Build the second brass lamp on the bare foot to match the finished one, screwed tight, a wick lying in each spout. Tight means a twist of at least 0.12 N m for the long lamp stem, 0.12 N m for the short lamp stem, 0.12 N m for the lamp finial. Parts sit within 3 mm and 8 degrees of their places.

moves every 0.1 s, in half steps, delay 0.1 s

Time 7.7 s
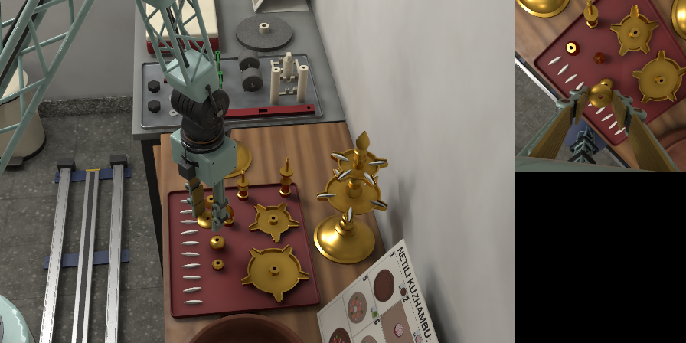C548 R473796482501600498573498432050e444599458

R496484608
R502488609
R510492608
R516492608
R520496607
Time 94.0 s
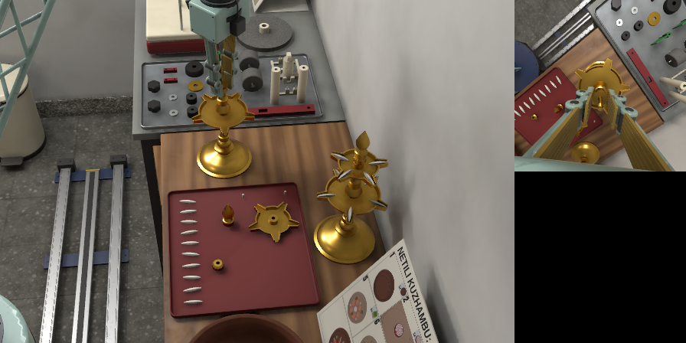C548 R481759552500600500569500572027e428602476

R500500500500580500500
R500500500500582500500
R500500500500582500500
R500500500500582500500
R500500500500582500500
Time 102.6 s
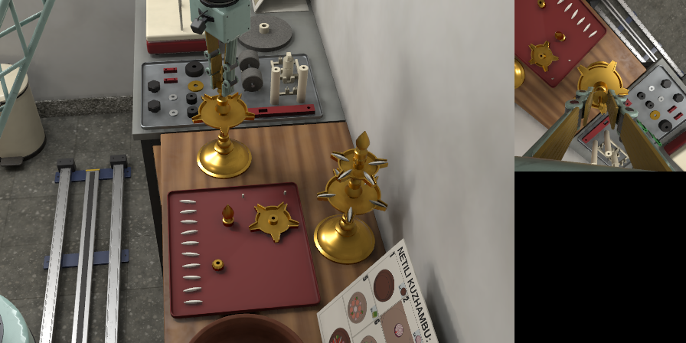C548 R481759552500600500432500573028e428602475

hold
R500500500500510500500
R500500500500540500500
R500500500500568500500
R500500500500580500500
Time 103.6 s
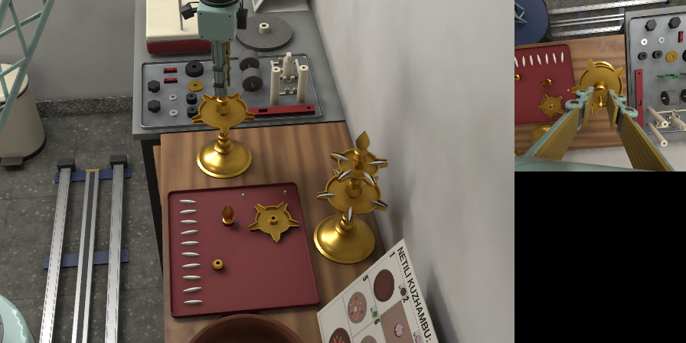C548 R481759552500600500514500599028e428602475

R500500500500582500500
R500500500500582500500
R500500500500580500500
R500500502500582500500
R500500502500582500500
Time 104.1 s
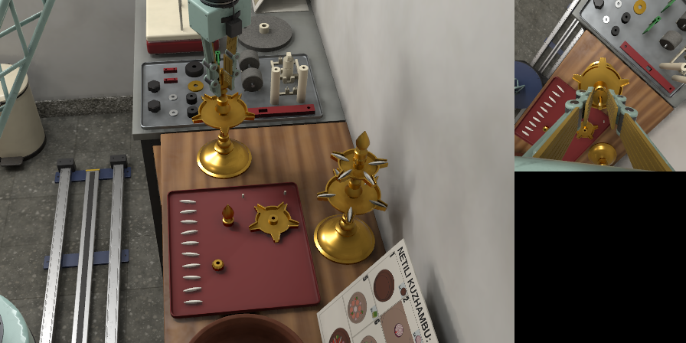C548 R481759552500600500584500555028e428602475

R500500500500582500500
R500500500500582500500
R500500500500582500500
R500500502500580500500
R500500502500580500500
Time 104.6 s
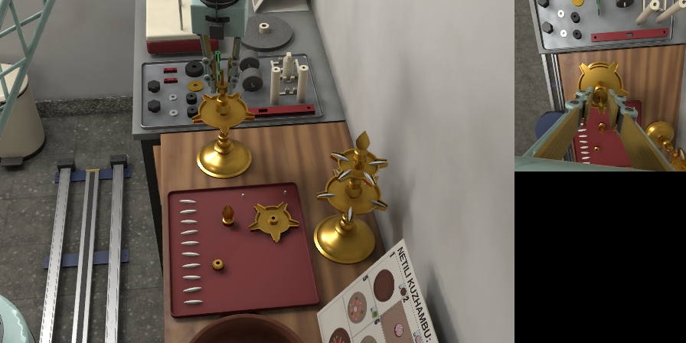C548 R481759552500600500599500488028e428602475

R500500500500582500500
R500500500500582500500
R500500500500582500500
R500500502500582500500
R500500500500582500500
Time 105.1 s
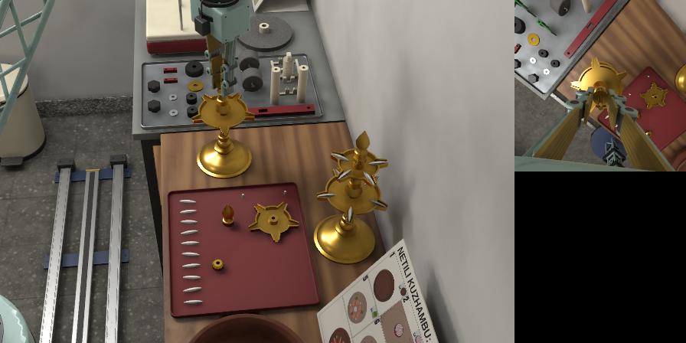C548 R481759552500600500558500418028e428602475

R500500500500582500500
R500500500500580500500
R500498500500582500500
R500498500500582500500
R500498500500582500500
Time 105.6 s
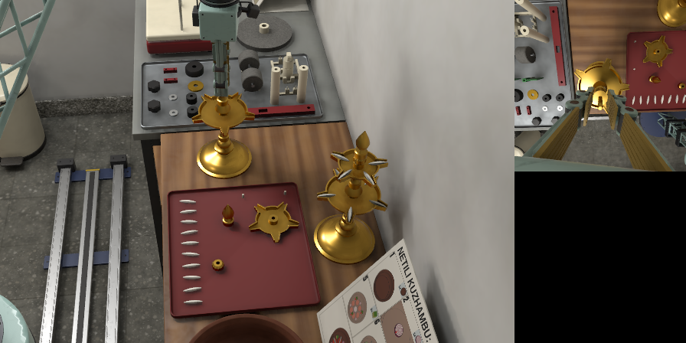C548 R481759552500600500492500400028e428602475

R500498500500582500500
R500498500500580500500
R500498500500580500500
R500498500500582500500
R500498500500582500500
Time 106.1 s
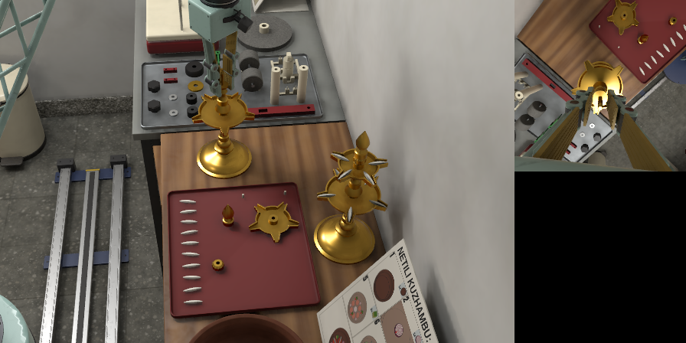C548 R481759552500600500420500439028e428602475

R500498500500582500500
R500498500500582500500
R500498500500582500500
R500498500500582500500
R500498500500570500500
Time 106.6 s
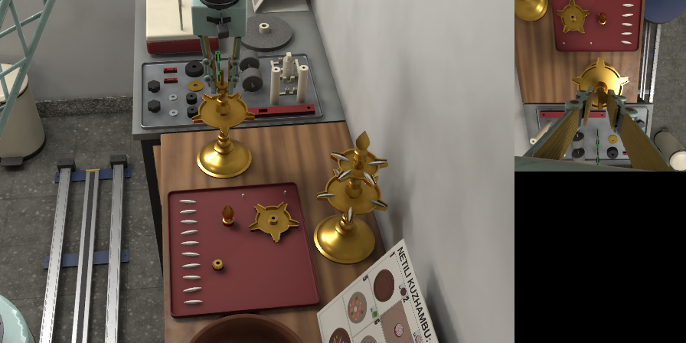C548 R481759552500600500400500505028e428602475

R500498500500540500500
hold
hold
R500498500500500500510
hold
hold
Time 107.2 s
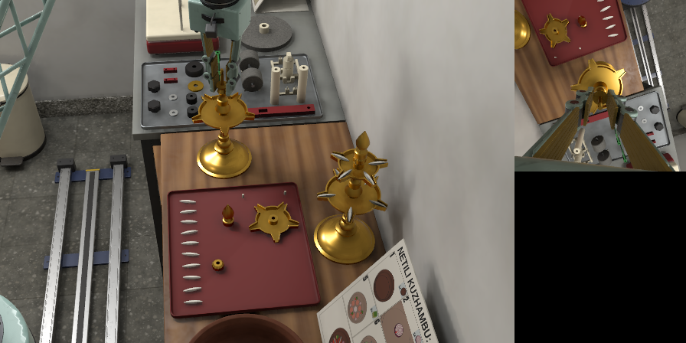C548 R481759552500600500407500537028e428602475

hold
hold
R500500500500476500500
R500500500500442500500
R500500500500422500500
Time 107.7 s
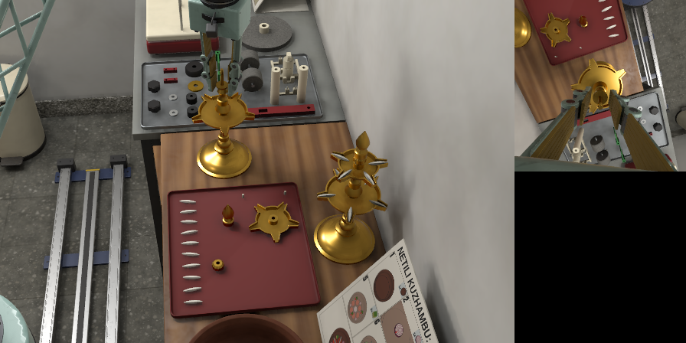C548 R481759552500600500406500535038e428602475

R500502500500418500500
R500500500500418500500
R500500500500418500500
R500500500500420500500
R500500500500420500500
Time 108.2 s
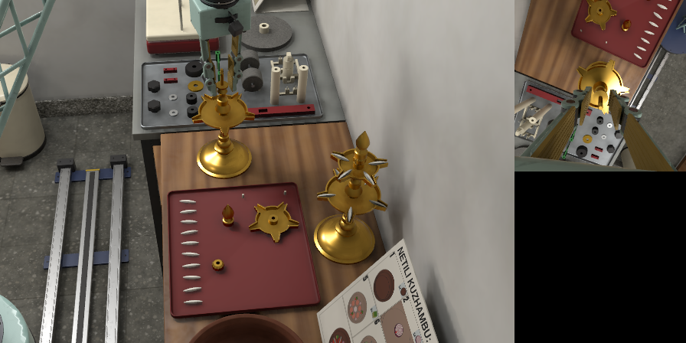C548 R481759552500600500410500457038e428602475

R500500500500418500500
R500500500500418500500
R500500500500418500500
R500500500500418500500
R500500500500418500500
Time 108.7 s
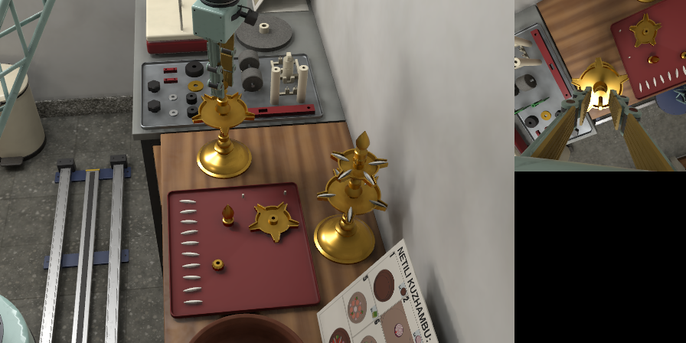C548 R481759552500600500457500410038e428602475

R500500500500420500500
R500500500500420500500
R500500500500418500500
R500500500500418500500
R500500500500418500500
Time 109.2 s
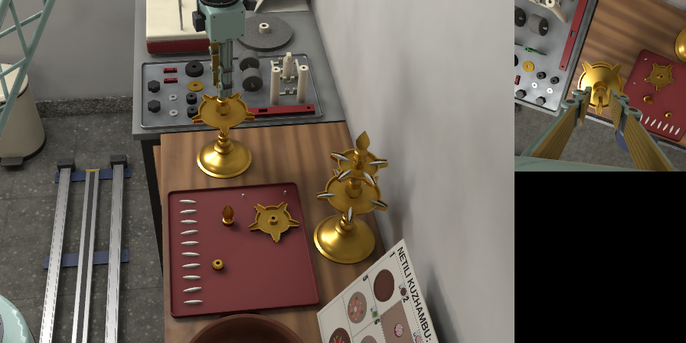C548 R481759552500600500539500408038e428602475

R500500500500418500500
R500500500500420500500
R500500500500420500500
R500500500500418498500
R500500500500418498500
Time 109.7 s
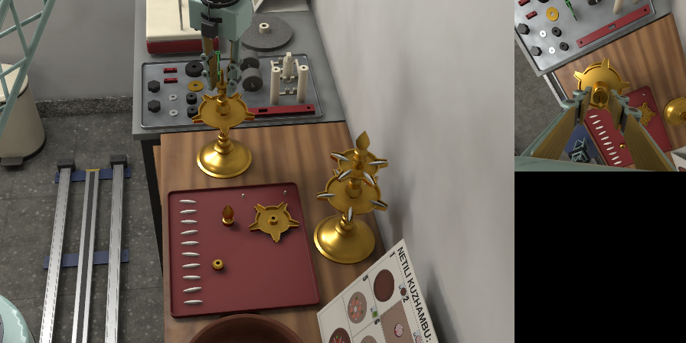C548 R481759552500600500592500461038e428602475

R500500500500418500500
R500500500500420500500
R500500500500420500500
R500500500500418500500
R500500500500418500500
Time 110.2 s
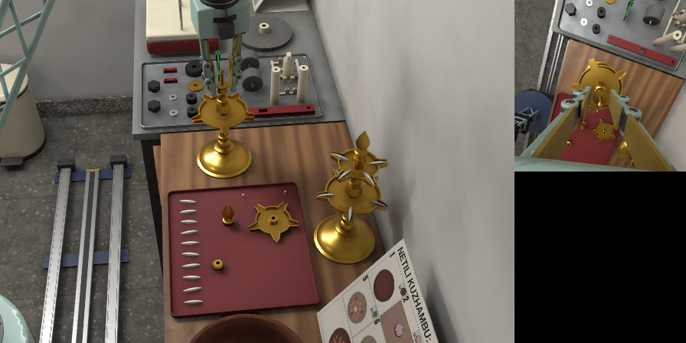C548 R481759552500600500594500535038e428602475

R500500500500420500500
R500498500500418500500
R500500500500418500500
R500500500500418500500
R500500500500418500500
